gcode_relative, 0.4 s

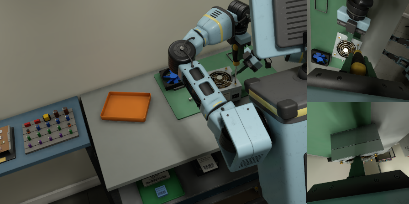R 553 21 113, 3 80 -60, -100 3 0, 0. L 500 38 269, 0 0 -100, -99 -13 0, 31. Base. Camera -572 575 1235, 69 -10 -71, -26 -96 -13

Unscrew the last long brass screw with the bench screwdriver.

T1 G91 G1 X0.0 Y0.0 Z0.0 A0.0 B0.0 C0.0 S0.3
T2 G91 G1 X-3.2 Y0.6 Z0.1 A0.1 B-0.2 C-50.7 S0.0
